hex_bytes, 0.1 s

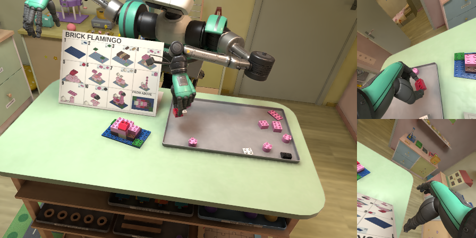R -454 393 964, 0 100 0, -29 0 -96, 96, tips 15 -12 123, 21 106 124, 4 106 125, -13 107 122, -28 104 102. L 41 604 792, 0 100 0, -34 0 94, 15, tips 16 -25 124, 16 -65 125, 7 -45 62, -10 -43 56, -22 -42 51. Base. Camera 1499, 5 63 77, 100 -7 0

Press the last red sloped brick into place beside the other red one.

8008008008008008000008008008008008008008008008008008008008008008009448727E48037F5683FFF800800800800800800800800800800800800800800800800800800
